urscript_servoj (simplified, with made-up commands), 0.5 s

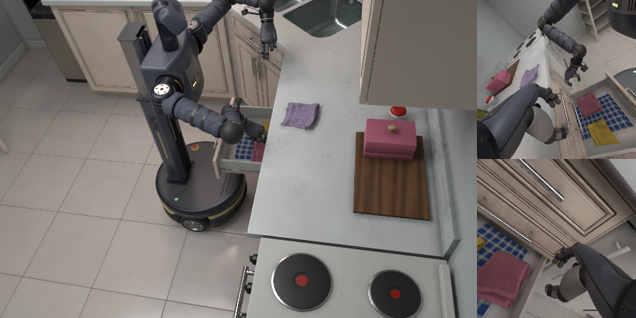R joints 85 23 -128 127 -158 83 -55, 405 -71 693, 8 -1 -100, 100 1 8, 44, tips 15 17 125, 24 76 126, 6 76 125, -10 40 66, -22 40 59. L joints 98 74 -80 118 122 -72 -34, 407 223 982, 1 -3 -100, -18 98 -3, 48, tips 15 -15 125, 24 -78 126, 6 -79 125, -10 -40 66, -22 -39 60. Torso joints 572. Base. Camera 765 -1379 2196, -22 60 -77, 97 21 -11
right: servoj([1.4831, 0.4036, -2.2401, 2.2184, -2.7644, 1.4526, -0.9653])
right: rq_move(138)
right: set_thumb([0.015, 0.017, 0.125])
right: set_index([0.024, 0.076, 0.126])
right: set_middle([0.006, 0.076, 0.125])
right: set_ring([-0.010, 0.040, 0.066])
right: set_little([-0.022, 0.040, 0.059])
left: servoj([1.7120, 1.2854, -1.3946, 2.0613, 2.1311, -1.2552, -0.5960])
left: rq_move(127)
left: set_thumb([0.015, -0.015, 0.125])
left: set_index([0.024, -0.078, 0.126])
left: set_middle([0.006, -0.079, 0.125])
left: set_ring([-0.010, -0.040, 0.066])
left: set_little([-0.022, -0.039, 0.060])
set_torso([0.572])
set_base([0.000, 0.000, 0.0000])

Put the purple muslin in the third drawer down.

right: servoj([1.4804, 0.4031, -2.2420, 2.2157, -2.7675, 1.4511, -0.9643])
right: rq_move(139)
right: set_index([0.024, 0.077, 0.126])
right: set_little([-0.021, 0.040, 0.059])
left: servoj([1.7480, 0.9623, -1.4172, 1.8595, 2.1051, -1.2640, -0.5613])
left: rq_move(126)
left: set_thumb([0.015, -0.015, 0.124])
left: set_middle([0.007, -0.078, 0.126])
left: set_ring([-0.011, -0.040, 0.066])
left: set_little([-0.021, -0.038, 0.060])
set_torso([0.573])
set_base([0.000, 0.000, 0.0003])
